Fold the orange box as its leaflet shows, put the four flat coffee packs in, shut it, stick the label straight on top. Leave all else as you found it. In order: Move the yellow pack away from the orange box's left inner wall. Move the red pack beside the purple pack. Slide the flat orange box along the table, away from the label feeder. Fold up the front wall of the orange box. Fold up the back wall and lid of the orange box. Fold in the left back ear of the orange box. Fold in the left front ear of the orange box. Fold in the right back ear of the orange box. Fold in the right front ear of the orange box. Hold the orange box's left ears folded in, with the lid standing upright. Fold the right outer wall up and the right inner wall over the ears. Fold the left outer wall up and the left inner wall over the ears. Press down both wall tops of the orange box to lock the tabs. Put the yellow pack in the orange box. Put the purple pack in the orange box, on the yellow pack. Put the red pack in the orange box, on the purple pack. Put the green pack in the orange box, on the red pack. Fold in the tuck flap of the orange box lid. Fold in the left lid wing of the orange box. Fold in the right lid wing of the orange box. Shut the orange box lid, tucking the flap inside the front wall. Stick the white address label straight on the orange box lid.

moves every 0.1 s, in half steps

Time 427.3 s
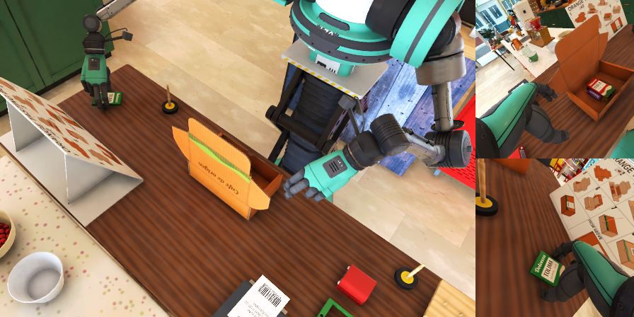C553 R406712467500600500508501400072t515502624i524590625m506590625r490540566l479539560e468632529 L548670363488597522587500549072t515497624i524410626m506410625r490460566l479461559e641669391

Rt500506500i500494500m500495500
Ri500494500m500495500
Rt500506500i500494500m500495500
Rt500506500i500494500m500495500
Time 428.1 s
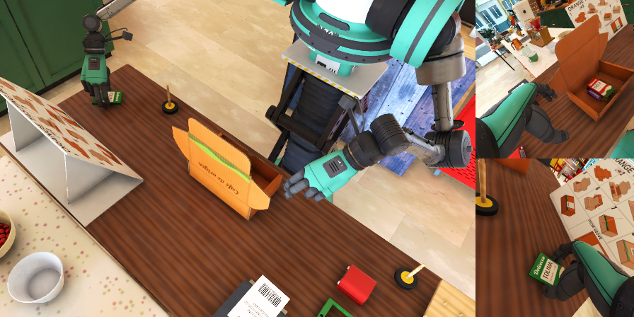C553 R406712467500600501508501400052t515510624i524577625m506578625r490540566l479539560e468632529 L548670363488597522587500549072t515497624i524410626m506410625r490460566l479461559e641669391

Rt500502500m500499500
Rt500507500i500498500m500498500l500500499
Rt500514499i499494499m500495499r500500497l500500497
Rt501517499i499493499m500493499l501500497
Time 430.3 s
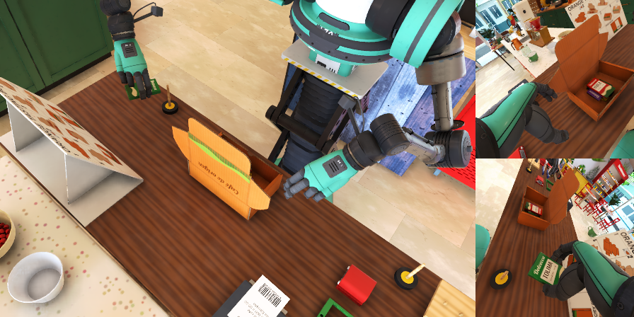C553 R445679441499600500542501409050t515512624i524577626m506577625r490543556l478542551e469622537 L548670363488597522587500549072t515497624i524410626m506410625r490460566l479461559e641669391

R620508423499470498500
R618506424499470498500
R620506426499470498500
R618506424499472498500
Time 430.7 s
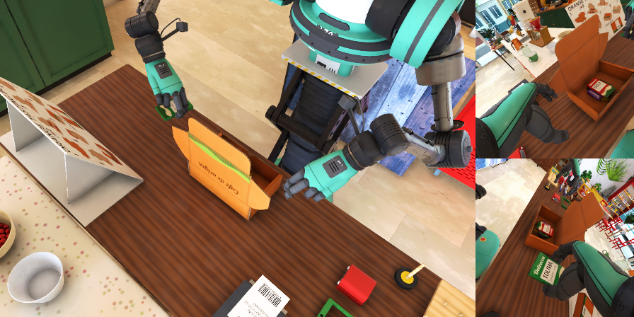C553 R469680426499600500560501420050t515512624i524577626m506577625r490543556l478542551e466626526 L548670363488597522587500549072t515497624i524410626m506410625r490460566l479461559e641669391

R616506421499474498500e487522414
R611508415500478500500e491522403
R605510407500484500500e497518391
R601516402499488498500
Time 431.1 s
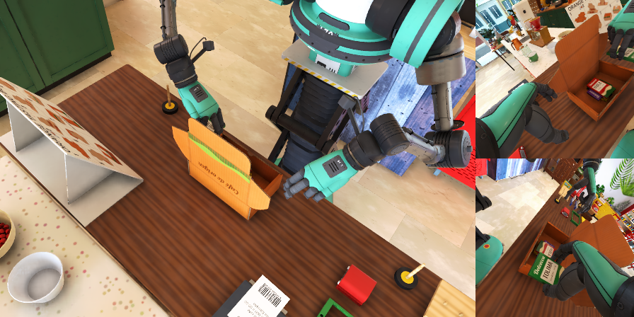C553 R492682409499600501572501430050t515512624i524577626m507577625r490543556l478542551e464631507 L548670363488597522587500549072t515497624i524410626m506410625r490460566l479461559e641669391

R597518400499492498500
R582544417499494498500
R555582443
R525600473e521540469
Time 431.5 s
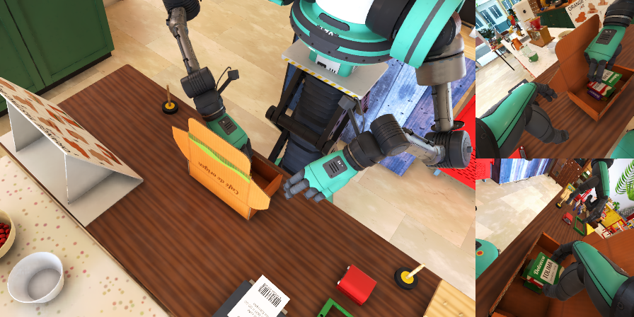C553 R509691392500600501575501434050t515512624i524577626m507577625r490543556l478542551e468637487 L548670363488597522587500549072t515497624i524410626m506410625r490460566l479461559e641669391

R506582491
R497548500498500501500
R498522501
hold
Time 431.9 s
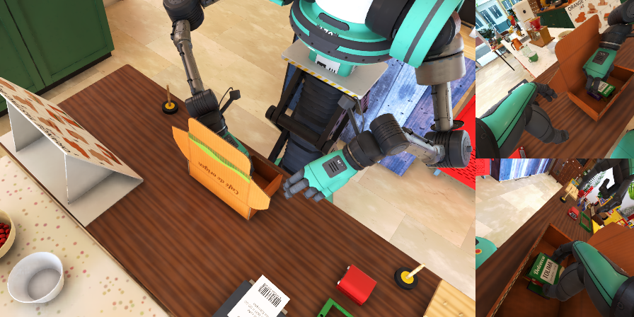C553 R509703391499600500576501434050t515512624i524577626m507577625r490543556l478542551e470641485 L548670363488597522587500549072t515497624i524410626m506410625r490460566l479461559e641669391

hold
R498502501t501512499i499494499m500494499
Rt500504500i500498500m500498500
Rt500499500i500501500m500501500
Rt500499500i500501500m500501500
Rt500498500i500502500m500502500
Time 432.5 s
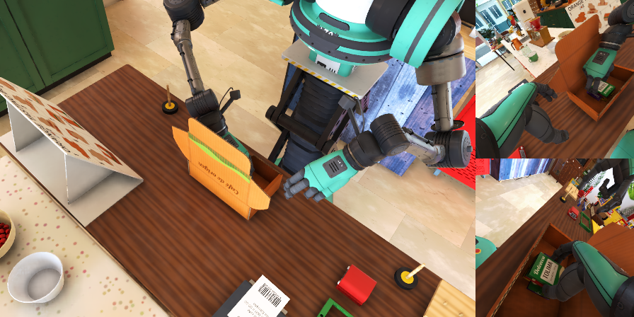C553 R509703391499600500576501434053t515510624i524578626m507578625r490543556l478542551e470641485 L548670363488597522587500549072t515497624i524410626m506410625r490460566l479461559e641669391

Rt500498500i500502500m500502500
Rt500495500i500507500m500507500r500499501l500499501
Rt500492500i500511500m500511500r500499502l500499504
Rt500495500m500509500r500498506l500499503
